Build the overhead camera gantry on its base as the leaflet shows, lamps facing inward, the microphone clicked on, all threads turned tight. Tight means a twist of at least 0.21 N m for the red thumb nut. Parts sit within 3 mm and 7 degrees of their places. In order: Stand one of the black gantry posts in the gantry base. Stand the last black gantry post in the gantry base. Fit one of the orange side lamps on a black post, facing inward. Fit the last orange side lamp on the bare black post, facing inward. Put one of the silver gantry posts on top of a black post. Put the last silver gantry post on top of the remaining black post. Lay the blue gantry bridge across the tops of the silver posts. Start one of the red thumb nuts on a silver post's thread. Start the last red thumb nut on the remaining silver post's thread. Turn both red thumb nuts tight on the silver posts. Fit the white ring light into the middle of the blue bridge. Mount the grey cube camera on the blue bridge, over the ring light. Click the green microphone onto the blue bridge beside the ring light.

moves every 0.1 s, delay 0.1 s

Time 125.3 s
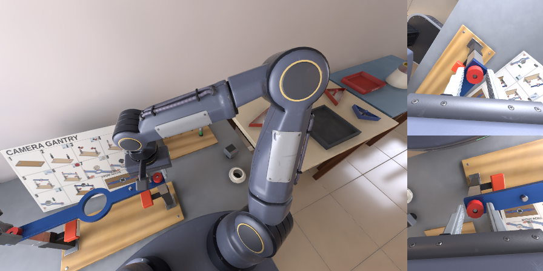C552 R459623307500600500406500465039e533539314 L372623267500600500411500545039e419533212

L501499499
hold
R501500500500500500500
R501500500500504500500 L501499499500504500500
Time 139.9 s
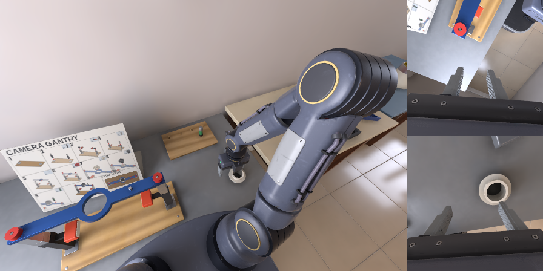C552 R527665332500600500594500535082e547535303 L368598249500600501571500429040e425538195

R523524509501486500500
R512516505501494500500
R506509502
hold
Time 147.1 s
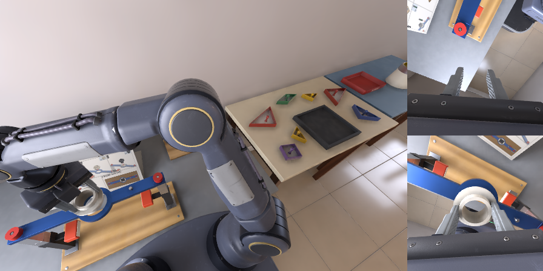C552 R415615287500600500559500581055e492543296 L368598249500600500571500429040e426538195

R501499500
hold
R502500500
R502501500
R503502500
R503503500
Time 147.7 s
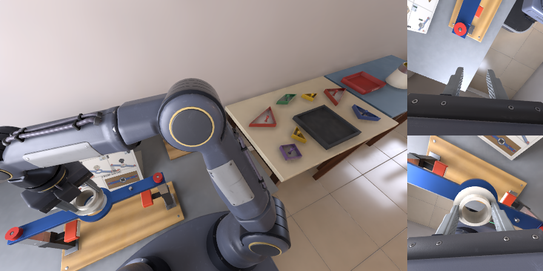C552 R415615288500600500559500581055e492543296 L368598249500600500571500429040e426538195

R502503500
R501503500
R502504499
R502505499
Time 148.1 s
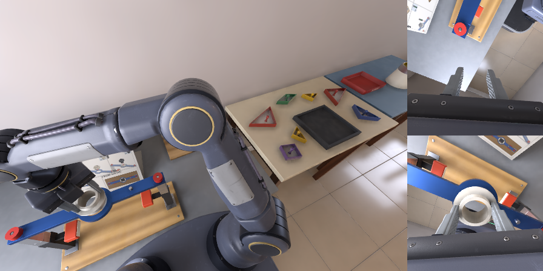C552 R416617288500600500559500581055e492543297 L368598249500600500571500429040e426538195

R501505500
R501505500
R501504499
R502504499
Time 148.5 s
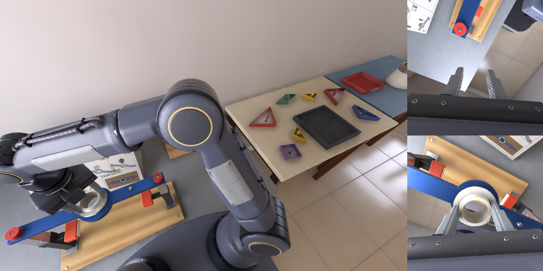C552 R416620288500600500559500581055e492543297 L368598249500600500571500429040e426538195

R502504500
R501505500
R501505500
R501505499
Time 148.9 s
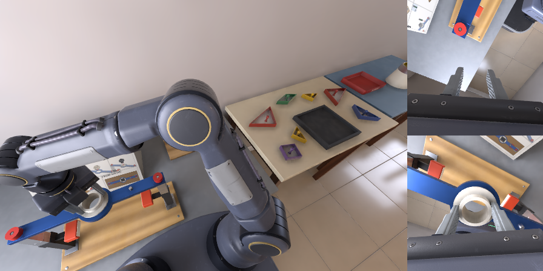C552 R416622288500600500559500581055e491544297 L368598249500600500571500429040e426538195

R502503499
hold
hold
R501501500
hold
R501499500
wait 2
R502499499
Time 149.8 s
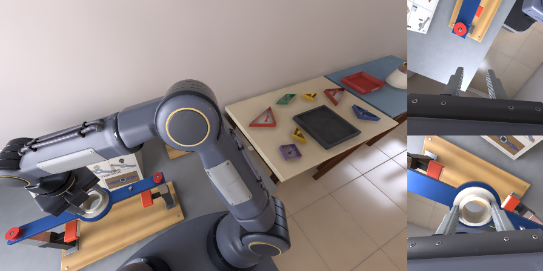C552 R416623288500600500559500581055e491544297 L368598249500600500571500429040e426538195

R502499499500500500513
hold
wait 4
R501498500
R501493500
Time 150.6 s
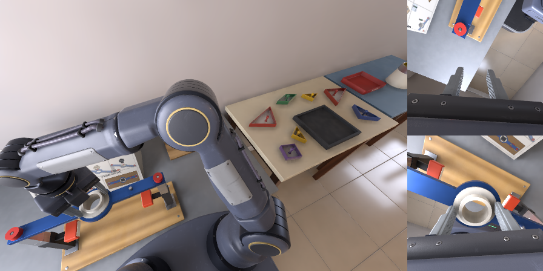C552 R416623288500600500559500581068e491544297 L368598249500600500571500429040e426538195

R504486504500500500514
R510478513
R519477525
R529485537500501501500
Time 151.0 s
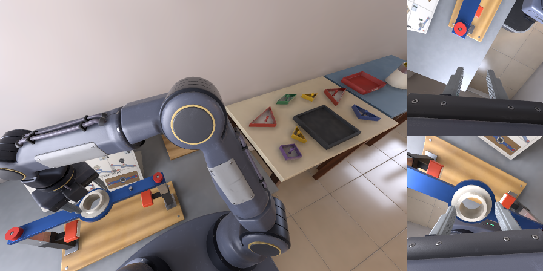C552 R418617290501600500559500581068e494542298 L368598249500600500571500429040e426538195

R537495544500502500500
R540501545500503500500
R541505543500503500500
R542509540500504500500
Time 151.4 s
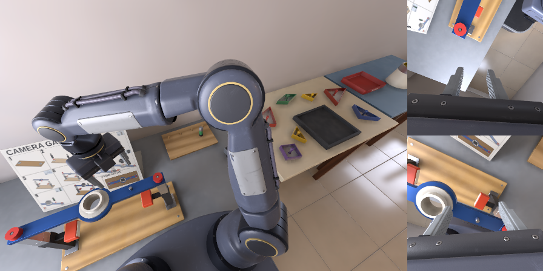C552 R432614308500600500561500579082e508538303 L368598249500600500571500429040e426538195

R544511540500504500500
R544512538500504499500
R546514537501504499500
R546517536501504500500
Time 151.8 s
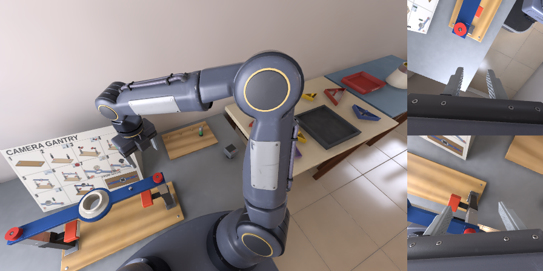C552 R450619325500600499566500575082e522536307 L368598249500600500571500429040e425538195

R547518534500504500500
R546519532500504500500
R547520530500504500500
R548522529500505500500
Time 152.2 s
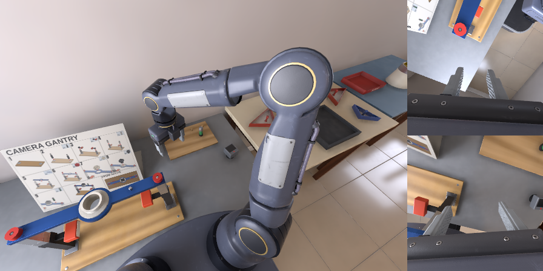C552 R470627340500600500570500571082e533536308 L368598249500600500571500429040e425538195

R549523527501505500500
R547523525501504500500
R547525523500504499500
R548527522500504499500
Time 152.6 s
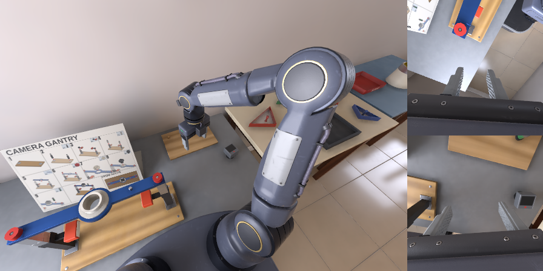C552 R490637352499600500575500566082e541537309 L368598249500600500571500429040e425538195

R548528521500504500500
R547530519501504500500
R547532517501503500500
R545533514500502500500
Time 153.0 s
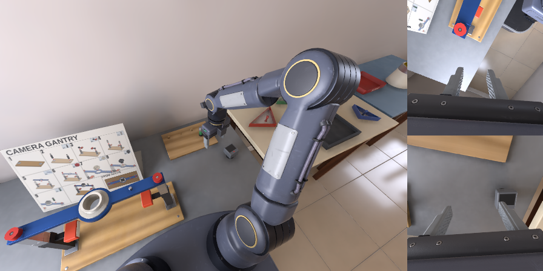C552 R511650362500600500579500562082e545540313 L368598249500600500571500429040e425538195

R540532512500502500500
R531528508
R522524505
R513517502
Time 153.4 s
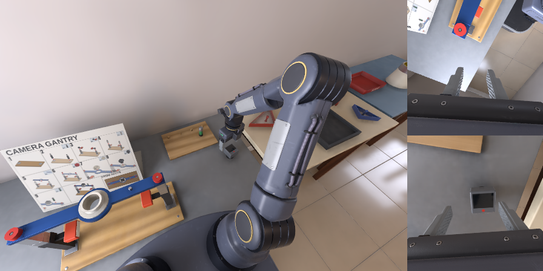C552 R528664367500600499580501560082e549546320 L368598249500600500571500429040e425538195

R506510501
R502504500
hold
R500499499
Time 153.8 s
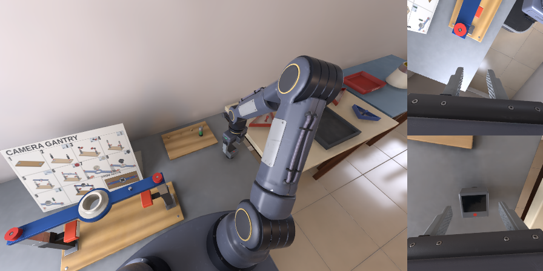C552 R532669368500600500580500560082e550548324 L368598249500600500571500429040e425538195

hold
hold
R500503498500502500491
R500508498
R499516498501501500500
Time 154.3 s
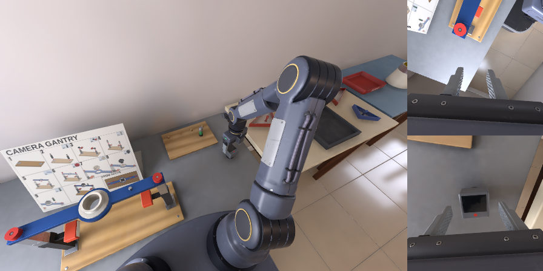C552 R531670367500600500581500558082e549548324 L368598249500600500571500429040e425538195

R500521499501501500500
R500517499
R501511499
R500505499
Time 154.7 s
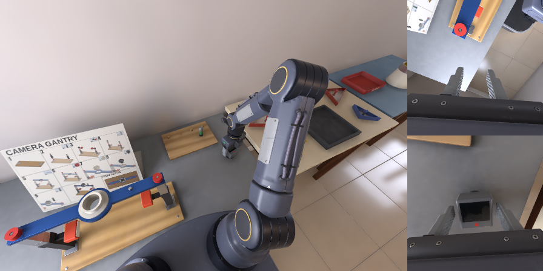C552 R531678367500600500582500558073e548552329 L368598249500600500571500429040e425538195

R500501499
hold
R501499499500500500460
R500499499500500500460
R500499500500500500460
hold
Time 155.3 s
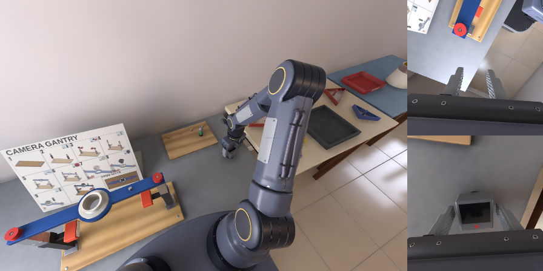C552 R531679367500600500582500558073e547553330 L368598249500600500571500429040e425538195

R501499499500500500460
R500500499500500500460
R500500499500500500490
R500500499500500500490
R500500499500500500490
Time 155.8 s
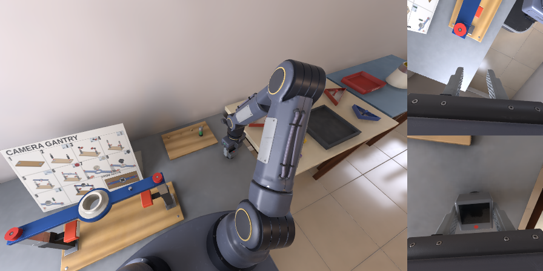C552 R531679367500600500582500558056e547553330 L368598249500600500571500429040e425538195

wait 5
R500493499
R498485499
R488473497
R477465493
R467461490500501500500
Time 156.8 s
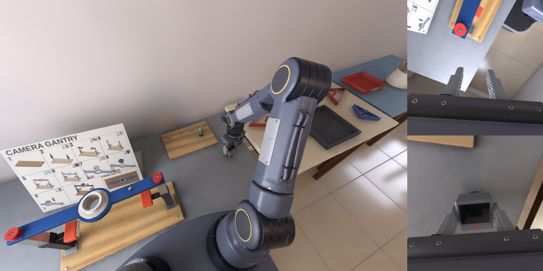C552 R529672367500600500582500558056e547549326 L368598249500600500571500429040e425538195

R460460487
R456460484500502500500
R455461482500502500500e494487481
R455463481500502500500
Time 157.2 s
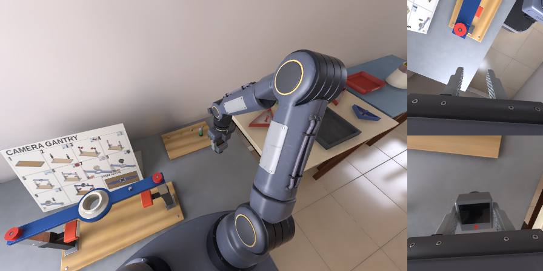C552 R512656362501600500583499556056e543541316 L368598249500600500571500429040e425538195

R455464480500503501500
R454466478500503501500
R454466475500503500500
R455469474500502500500
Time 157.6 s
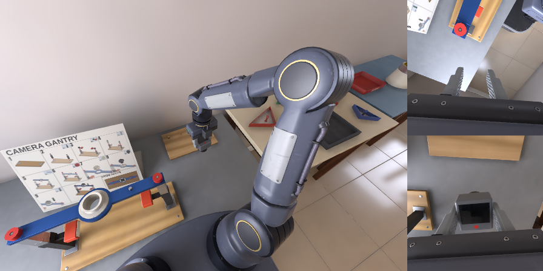C552 R492640353500600501585500553056e540537309 L368598249500600500571500429040e425538195

R454469473500502501500
R456471472499503501500
R457472470500503500500
R456472468500503500500
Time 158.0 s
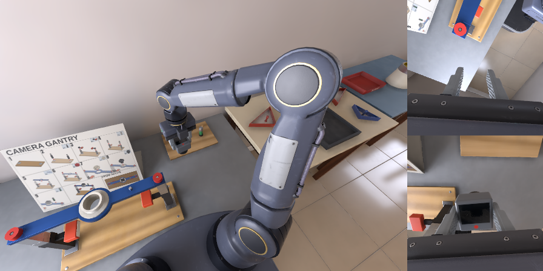C552 R473627342500600500587500549056e534535306 L368598249500600500571500429040e425538195

R456473467
R457475466500502501500
R458477464500503500500
R458478462500503500500
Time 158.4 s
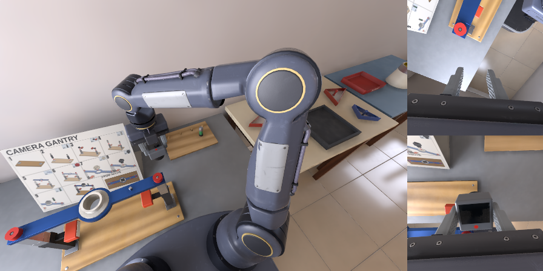C552 R453616328500600500589500546056e524535304 L368598249500600500571500429040e425538195

R459479461500502501500
R460482459500502501500
R461484457500502500500
R464488457500502500500
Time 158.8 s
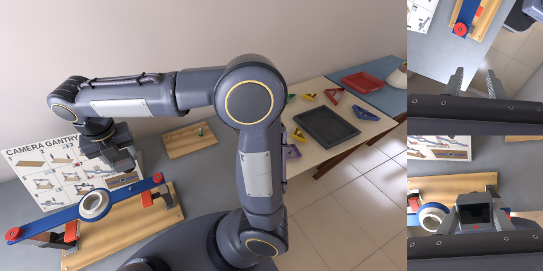C552 R434607311500600500591500542056e511536300 L368598249500600500571500429040e425538195

R465492456
R472499462500501501500
R480504470
R489507481
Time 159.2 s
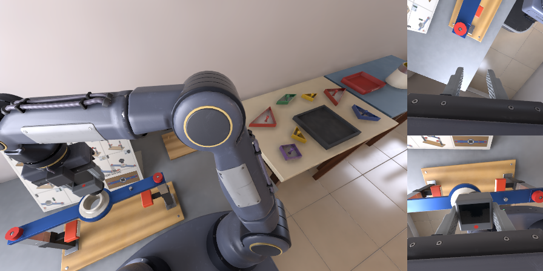C552 R419604293501600501592499540056e497539293 L368598249500600500571500429040e426538195

R495508490
hold
hold
R502499500
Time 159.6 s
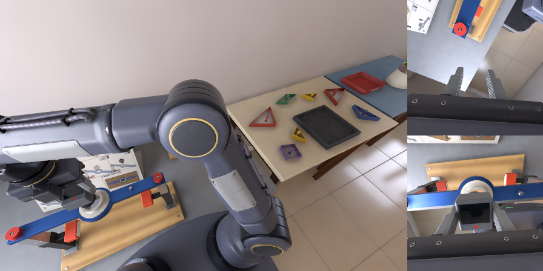C552 R415607288500600501592500540056e493541291 L368598249500600500571500429040e426538195

hold
hold
R502501500
R503503500
R504503500499500500500
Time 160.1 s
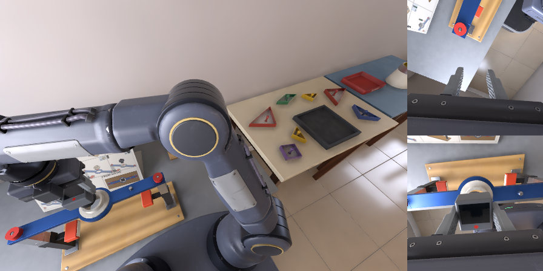C552 R415608288500600500592500540056e493541291 L368598249500600500571500429040e426538195

R503503500
R502504500
R502504499
R502504500
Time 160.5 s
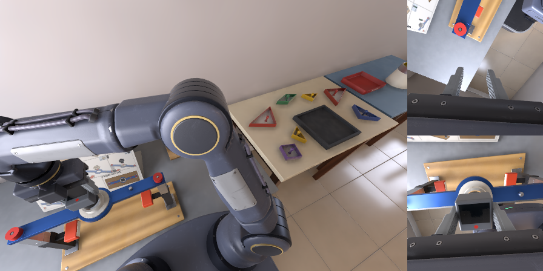C552 R416610288500600499592500540056e494541292 L368598249500600500571500429040e426538195

R502504500
R501505500
R501504499
R501504499
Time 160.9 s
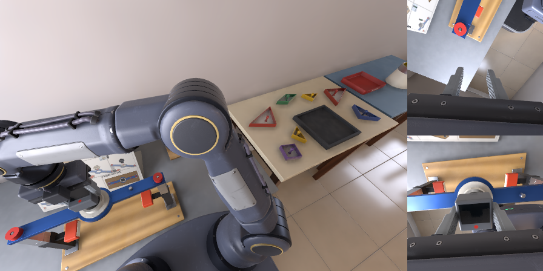C552 R416612288500600500592500540056e493541292 L368598249500600500571500429040e426538195

R502504499
R502505500
R501504500
R501504500
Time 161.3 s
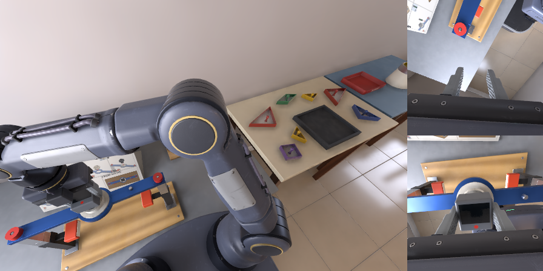C552 R416615288500600500592500540056e493541292 L368598249500600500571500429040e426538195

R501504499
R501504499
R502504499
hold
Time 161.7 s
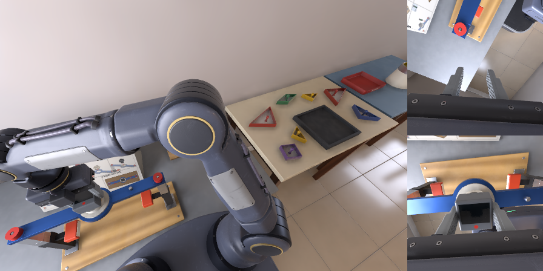C552 R416617288500600500592500540056e493541292 L368598249500600500571500429040e426538195

hold
hold
R501501500500500500512
hold
hold
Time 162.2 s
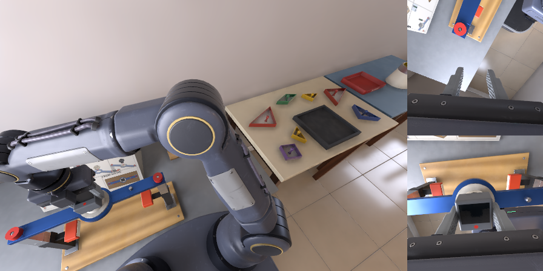C552 R416617288500600500592500540057e492541292 L368598249500600500571500429040e426538195

hold
R502496499
R502490499
R502480501
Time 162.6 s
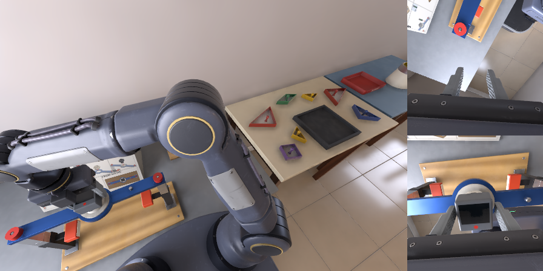C552 R416617288500600500592500540068e493541292 L368598249500600500571500429040e426538195

R504471505
R512472517500500500482
R524482533
R532493545
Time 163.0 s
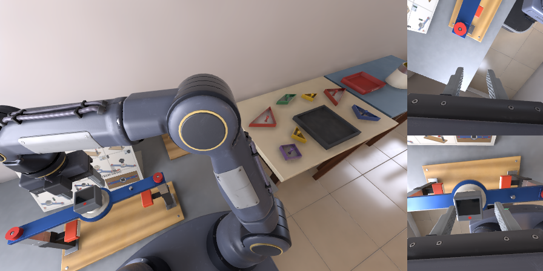C552 R420606293500600500592500540068e496539293 L368598249500600500571500429040e426538195

R534501549
R534506549
R534510548
R533513547
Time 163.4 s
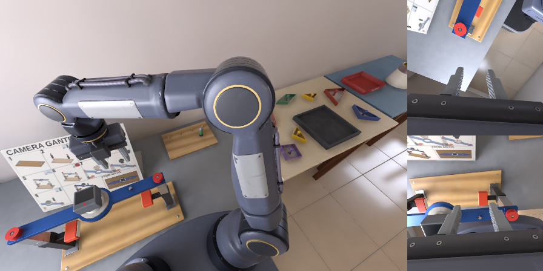C552 R434607314500600500592500540050e509537300 L368598249500600500571500429040e426538195

R533515547
R534517548
R533518546
R532519545
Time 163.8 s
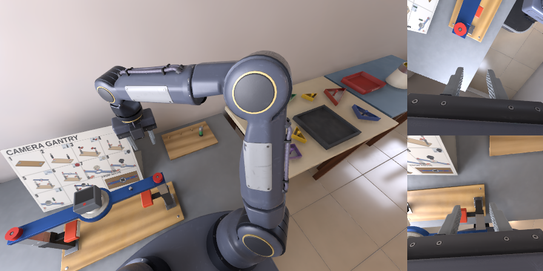C552 R448615335500600499592500540050e518537306 L368598249500600500571500429040e425538195

R532521545e513507518
R532522545501501500500
R531524544500504500500
R530525544500510500500
